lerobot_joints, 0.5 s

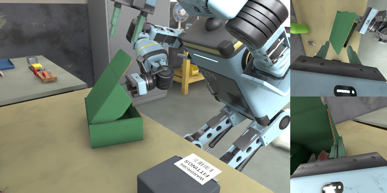R joints 142 -3 -116 100 23 -95 119, 622 57 874, 99 -6 -13, -6 -100 1, 2. L joints 155 30 -79 78 99 -104 -36, 593 172 1075, 29 -9 -95, -96 -6 -29, 57. Torso joints 233. Base. Camera 766 787 1143, -33 -87 -37, -93 36 0
{"right_j1.pos": 142.0, "right_j2.pos": -3.1, "right_j3.pos": -115.7, "right_j4.pos": 99.6, "right_j5.pos": 22.8, "right_j6.pos": -95.0, "right_j7.pos": 118.7, "right_grip.pos": 2, "left_j1.pos": 155.2, "left_j2.pos": 30.2, "left_j3.pos": -78.6, "left_j4.pos": 77.8, "left_j5.pos": 99.3, "left_j6.pos": -104.1, "left_j7.pos": -35.9, "left_grip.pos": 52, "t1.pos": 233.0, "forward.pos": 0.0, "left.pos": 0.0, "turn_left.pos": 0.0}

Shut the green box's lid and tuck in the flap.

{"right_j1.pos": 141.9, "right_j2.pos": -3.1, "right_j3.pos": -115.9, "right_j4.pos": 99.3, "right_j5.pos": 22.5, "right_j6.pos": -94.9, "right_j7.pos": 118.8, "right_grip.pos": 0, "left_j1.pos": 151.8, "left_j2.pos": 25.8, "left_j3.pos": -85.6, "left_j4.pos": 76.1, "left_j5.pos": 98.7, "left_j6.pos": -100.4, "left_j7.pos": -41.1, "left_grip.pos": 52, "t1.pos": 232.5, "forward.pos": -0.1, "left.pos": 0.0, "turn_left.pos": 0.0}
